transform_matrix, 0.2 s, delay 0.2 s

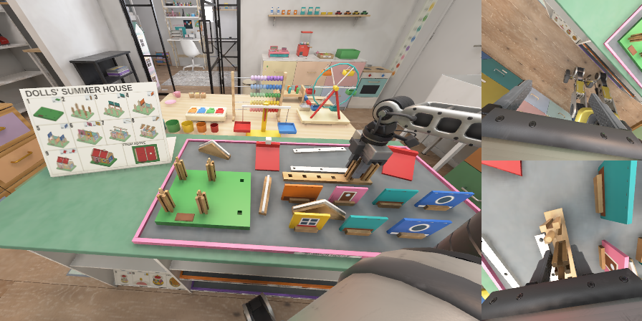R 301 -537 60, 0 0 -100, -88 47 0, 36. L 243 323 318, 0 0 -100, 0 -100 0, 110. Base. Head -25 42. Camera 116 -35 443, 67 -32 -67, -42 -91 0
right matrix: -0.474 -0.880 0.001 0.301 -0.880 0.474 -0.001 -0.537 0.000 -0.001 -1.000 0.060; gripper: 0.036
left matrix: 1.000 0.001 0.001 0.243 0.001 -1.000 -0.001 0.323 0.001 0.001 -1.000 0.318; gripper: 0.110
base: 0.000 0.000 0.000
head: -0.437 0.732

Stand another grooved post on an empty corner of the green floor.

right matrix: -0.474 -0.880 0.002 0.301 -0.880 0.474 -0.001 -0.537 0.000 -0.002 -1.000 0.060; gripper: 0.000
